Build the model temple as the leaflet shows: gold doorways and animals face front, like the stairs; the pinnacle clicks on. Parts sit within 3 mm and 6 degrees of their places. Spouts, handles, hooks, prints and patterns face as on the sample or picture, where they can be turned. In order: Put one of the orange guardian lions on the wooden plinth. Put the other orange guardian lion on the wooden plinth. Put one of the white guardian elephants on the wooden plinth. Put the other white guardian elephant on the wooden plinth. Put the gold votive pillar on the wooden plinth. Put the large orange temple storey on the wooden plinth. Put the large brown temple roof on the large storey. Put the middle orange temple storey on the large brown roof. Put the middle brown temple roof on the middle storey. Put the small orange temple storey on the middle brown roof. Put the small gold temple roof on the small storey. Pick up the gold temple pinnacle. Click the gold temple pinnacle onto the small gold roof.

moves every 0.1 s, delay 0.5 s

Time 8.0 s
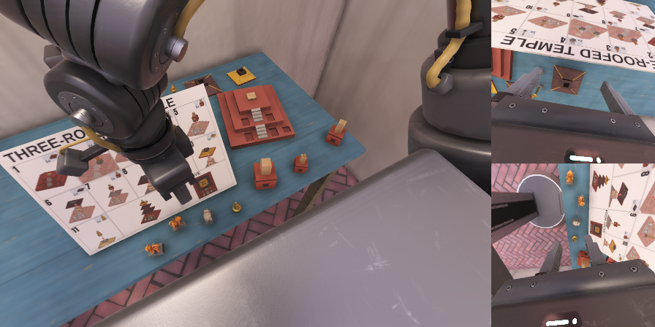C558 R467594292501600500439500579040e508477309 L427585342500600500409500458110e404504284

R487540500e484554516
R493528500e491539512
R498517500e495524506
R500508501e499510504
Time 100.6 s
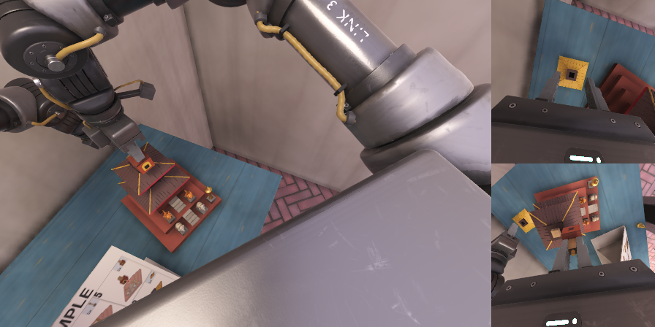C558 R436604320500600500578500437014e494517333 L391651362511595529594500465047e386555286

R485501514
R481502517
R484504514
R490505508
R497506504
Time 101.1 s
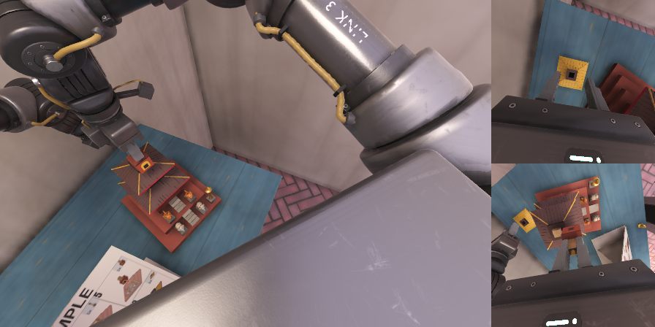C558 R435604322500600500578499437014e493517332 L391651363510595529594500465047e385555286

R500506501
R501507500
R500508500
R500511500
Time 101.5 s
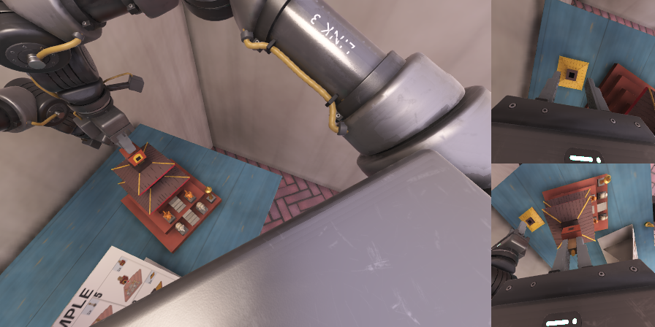C558 R429606327501600500578499437014e488520329 L391651363511595529594500465047e386555286

R500513500
R500513500
R500511500
R500508500
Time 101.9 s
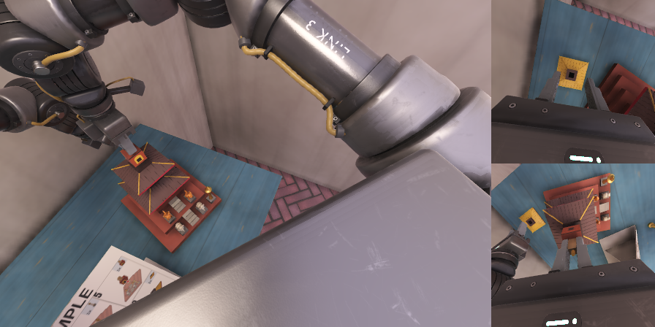C558 R428609328500600500578500437014e488522329 L391651363510595529594500465047e385555286

R500504501
R500503501
hold
R500503500
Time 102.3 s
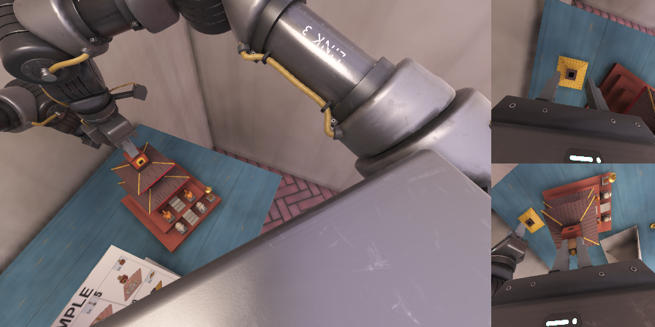C558 R428611328500600500578500437014e487524331 L391651363510595529594501465047e385555287

hold
R500503500500500500511
hold
hold
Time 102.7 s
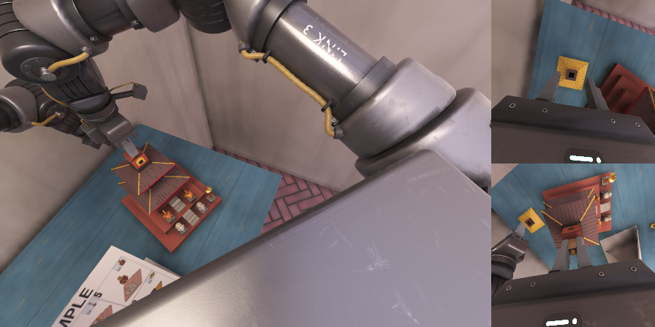C558 R428611328500600500578500437014e488523330 L391651363510595529594500465047e386555286

hold
R500499500 L500501500
R500492500 L500508499
R500483500 L501519499
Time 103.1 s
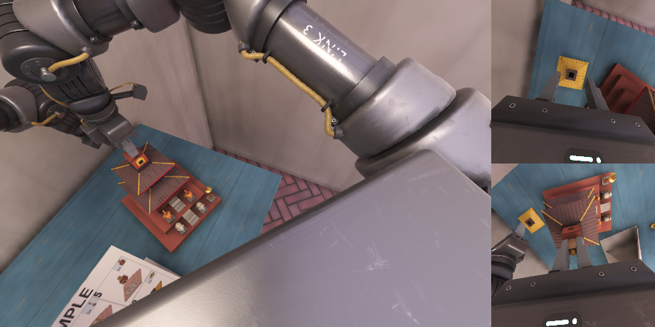C558 R428611328500600500578500437017e487523330 L391651363510595529594500465047e385555286

R500473500 L501531500
R502468500 L500539500e513536502
R513474498e513476501 L500534500
R526484495e523475509 L500523499
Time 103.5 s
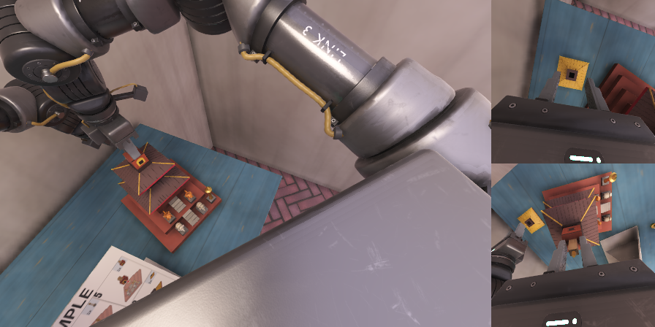C558 R428611328500600500578500437025e488523330 L391652363510595529594500465047e386556286

R543493492e535480521 L500509500
R555499490e543488529
R562503489e546493530
R561506489
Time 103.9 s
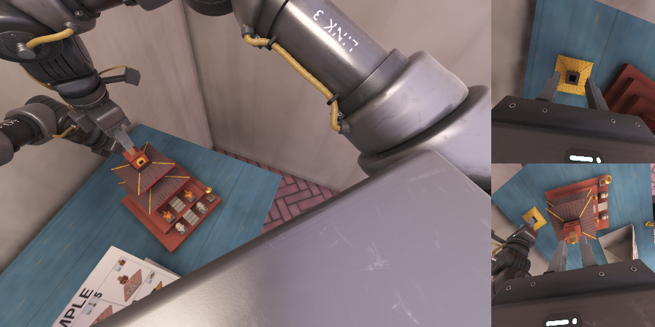C558 R430599327500600500578500437025e491515329 L391666362511595529594500465047e391568287

R553506490 L500500500
R543505491
R530503493
R518502496
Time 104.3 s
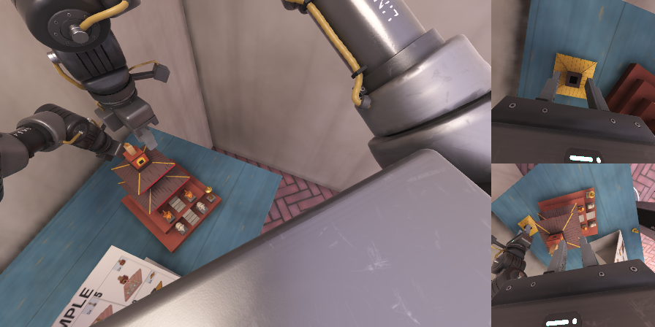C558 R451598324500600501578501437025e507508339 L391668362511595529594500465047e392570288

R509502498
R503501499
hold
hold
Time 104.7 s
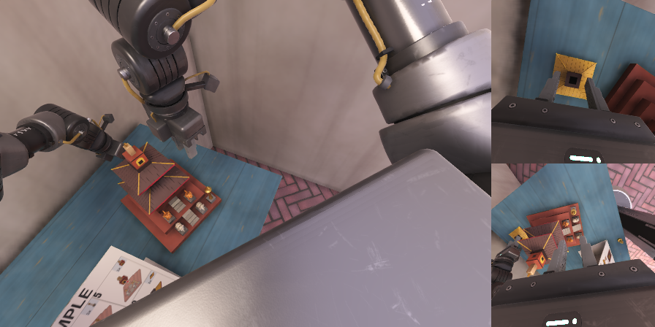C558 R469600320499600500578501437025e520508347 L391668362510595529594500465047e391570287

L501506498
L501511497
L501514497500501499500
L500512499500501499477
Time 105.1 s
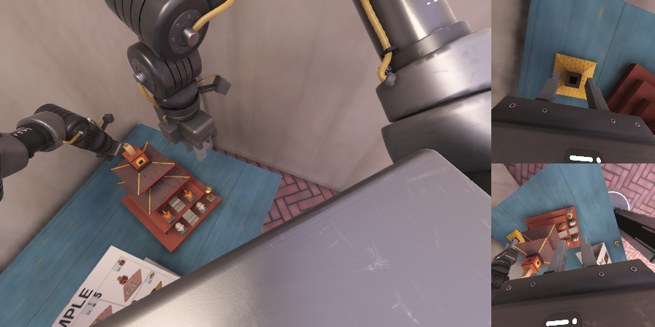C558 R471601320500600500578500437025e522509347 L391668362511595529594500465047e392570287

L500508500
hold
hold
hold
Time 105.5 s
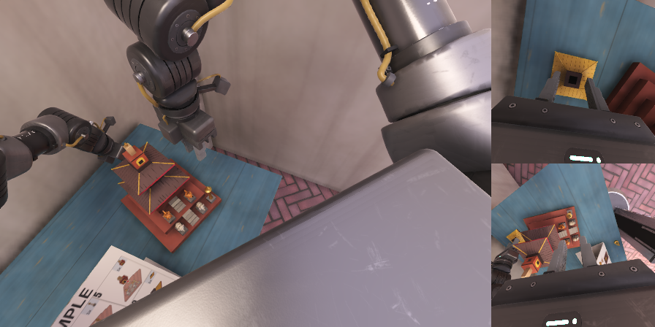C558 R471601320500600500578500437025e522509347 L391672362511595529594500465047e393573287

hold
L500498500
L500492500500500500490
L500482499
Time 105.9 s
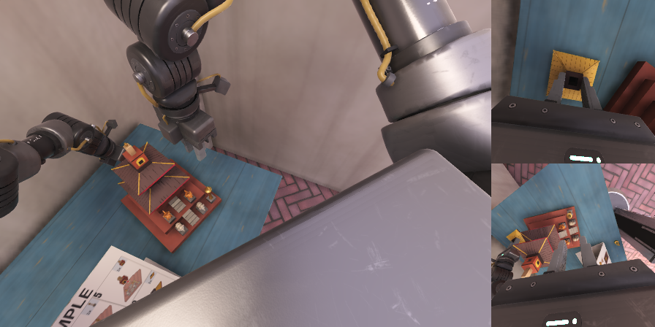C558 R471601320500600500578500437025e522509347 L391674362512595529593499464030e394575287

L502465497
L506450494500502500500
L511440489500505500500
L516435484500507500500
L519434481500508500500
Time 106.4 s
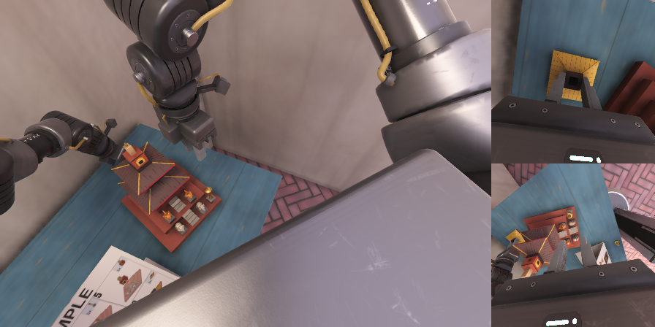C558 R471601320500600500578500437025e522509347 L392671361512595529593499464030e392572287

L521433480499509500500
L521434480499510500500
L521433480499511499500
L520434480499510499500
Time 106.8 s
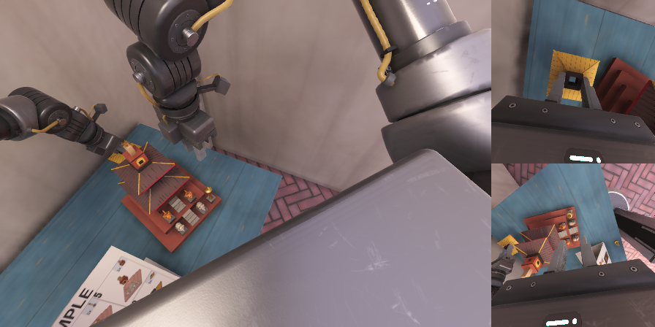C558 R471601320500600500578500437025e522509347 L396648357513595529591500459029e380553282

L520436480499509500500
L518443482500508500500e502459485
L516451485500506500500
L511467489499504500500
